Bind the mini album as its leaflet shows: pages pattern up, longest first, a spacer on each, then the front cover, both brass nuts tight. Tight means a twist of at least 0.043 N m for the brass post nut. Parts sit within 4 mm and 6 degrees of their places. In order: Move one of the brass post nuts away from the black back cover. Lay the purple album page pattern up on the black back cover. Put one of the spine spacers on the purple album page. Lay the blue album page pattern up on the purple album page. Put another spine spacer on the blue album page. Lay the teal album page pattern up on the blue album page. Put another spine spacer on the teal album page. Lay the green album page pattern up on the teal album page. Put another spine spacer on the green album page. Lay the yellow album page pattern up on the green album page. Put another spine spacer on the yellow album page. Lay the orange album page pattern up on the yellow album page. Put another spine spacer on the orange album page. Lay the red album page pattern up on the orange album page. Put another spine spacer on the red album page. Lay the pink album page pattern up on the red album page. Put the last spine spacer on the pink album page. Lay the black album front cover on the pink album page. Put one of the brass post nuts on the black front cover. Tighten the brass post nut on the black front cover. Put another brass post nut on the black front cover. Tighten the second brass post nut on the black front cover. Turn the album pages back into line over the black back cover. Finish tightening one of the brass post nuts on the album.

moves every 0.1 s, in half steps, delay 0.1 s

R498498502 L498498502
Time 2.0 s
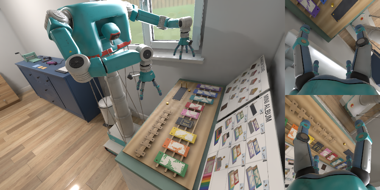C533 R492597408499600500554501584126t500427623i572500623m500572623r428500623e424545385 L562583500501600499446500416126t500573623i573500623m500427623r427500623e533534567

B500500498
B500500493
B500500484
R498496500 L498496500 B500500475
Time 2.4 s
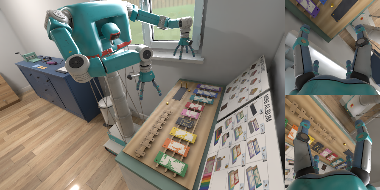C533 R491597408499600500555501584126t500427623i572500623m500572623r428500623e423545385 L562583499500600499445500416126t500573623i573500623m500427623r427500623e533534567

B500499467
L498496498 B500498461
R498498500 B500496455
B500495449
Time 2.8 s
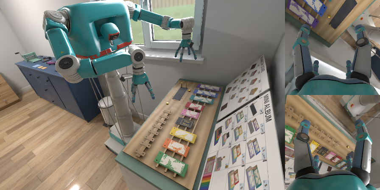C533 R482597402499600500563501578126t500427623i572500623m500572623r428500623e413545386 L561583485500600499437500422126t500573623i573500623m500427623r427500623e539534556

B500494443
R498498500 B500492437
L498498500 B500489433
B501487429
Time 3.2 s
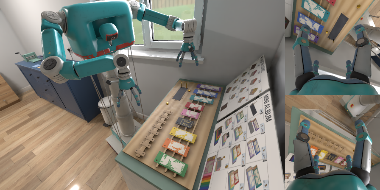C533 R464597393499600500576501565126t500427623i572500623m500572623r428500623e394545389 L557583461500600499424500434126t500573623i573500623m500427623r427500623e548534536

B501484426
B501482424
B502479420
L498496500 B504477418
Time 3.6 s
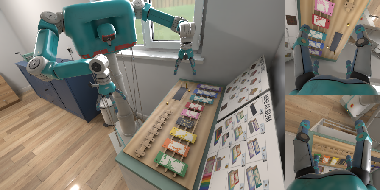C533 R439597387499600500588501547126t500427623i572500623m500572623r428500623e372545399 L545583432500600499412500453126t500573623i573500623m500427623r427500623e554534509

R496498497 B504474422
B504472428
R502496502 B504469431
B504466432
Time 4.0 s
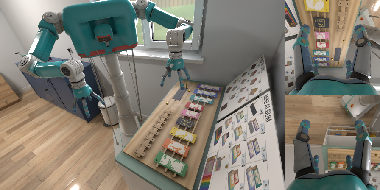C533 R410597386499600500598501522126t500427623i572500623m500572623r428500623e348545415 L524583401500600499402500478126t500573623i573500623m500427623r427500623e553534473

B504463437
B503461442
B502458448
B502456452
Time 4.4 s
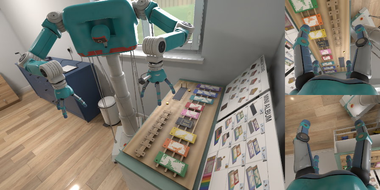C533 R385597390499600501600501498126t500427623i572500623m500572623r428500623e331545434 L500583378500600499400500502126t500573623i573500623m500427623r427500623e544534441

B502453457
L498498500 B501451464
B500449469
B500447477
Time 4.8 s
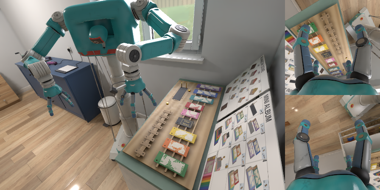C533 R367597397499600501598501480126t500427623i572500623m500572623r428500623e322545451 L477583364500600499402500520126t500573623i573500623m500427623r427500623e532534417

B499445483
L500498500 B499443491
B498443491
B498442497
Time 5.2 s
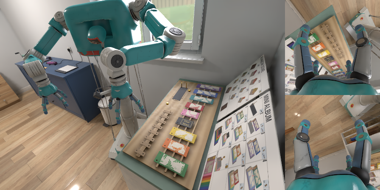C533 R358597401499600501596501471126t500427623i572500623m500572623r428500623e318545459 L466583358500600499404500529126t500573623i573500623m500427623r427500623e524534405

R502496502 L503496505
B501441505
B510441504
R498500498 B522441513
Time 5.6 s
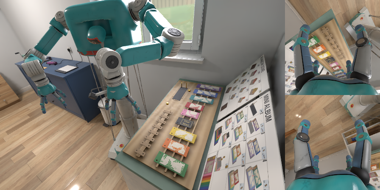C533 R356597401499600501595501469126t500427623i572500623m500572623r428500623e317545461 L463583357499600499405500531126t500573623i573500623m500427623r427500623e521534401

B532442519
B542443521
L502500498 B550444522
B556445522
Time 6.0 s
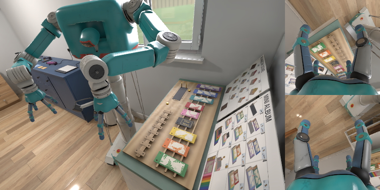C533 R350597385499600501595501468126t500427623i572500623m500572623r428500623e312545448 L455583339500600499405500532126t500573623i573500623m500427623r427500623e515534385

B561446523
B562447523
B562448523
B560449523
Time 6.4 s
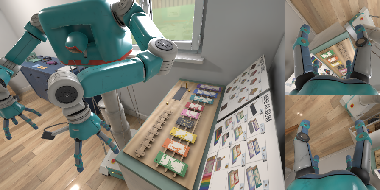C533 R341597359500600501595501468126t500427623i572500623m500572623r428500623e303545423 L447583313500600500405500532126t500573623i573500623m500427623r427500623e506534360

B556450523
B548451524
B540452524
B530452524
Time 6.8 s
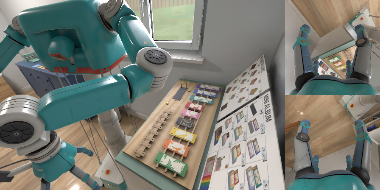C533 R333598336500600501595501468126t500427623i572500623m500572623r428500623e295545400 L439583290500600500405500532126t500573623i573500623m500427623r427500623e499534337

B518452524
B507452525
R503494507 B500452529
B497453534
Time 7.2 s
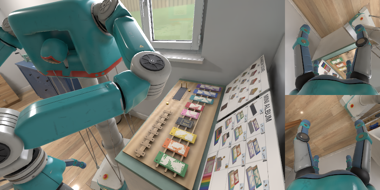C533 R332598328500600501595501469126t500427623i572500623m500572623r428500623e292545390 L439583284500600500405500530126t500573623i573500623m500427623r427500623e496534328

L506498503 B495455525
B495457524
B495458535
B495459546
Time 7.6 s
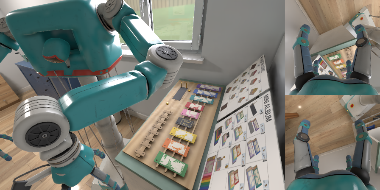C533 R343597322499600501598501480126t500427623i572500623m500572623r428500623e296545379 L453583290500600499402500520126t500573623i573500623m500427623r427500623e505534339

R506496503 L506498503 B495461549
R502498500 B495464554
L498498498 B495465565
B496468570
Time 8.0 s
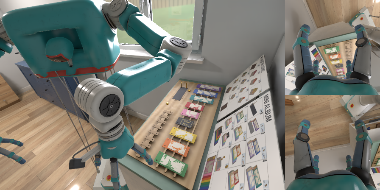C533 R361597314499600501600501498126t500427623i572500623m500572623r428500623e304545363 L475583303500600499400500501126t500573623i573500623m500427623r427500623e516534359

R504496503 B496471567
L498496502 B496474573
R500498500 B497476577
L502498502 B498479576
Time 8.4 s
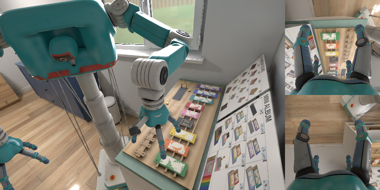C533 R385597310499600501598501521126t500427623i572500623m500572623r428500623e318545344 L499583325500600499402500479126t500573623i573500623m500427623r427500623e526534388

B499482577
B499485574
R500498500 B499487571
B500490563
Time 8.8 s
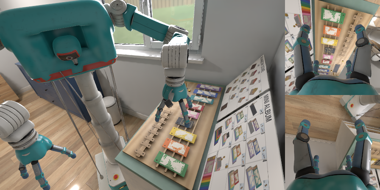C533 R409597310499600500591501542126t500427623i572500623m500572623r428500623e337545328 L517583350500600499409500458126t500573623i573500623m500427623r427500623e530534418

B501492556
L500498498 B502494551
B502496544
R498498502 B502497535
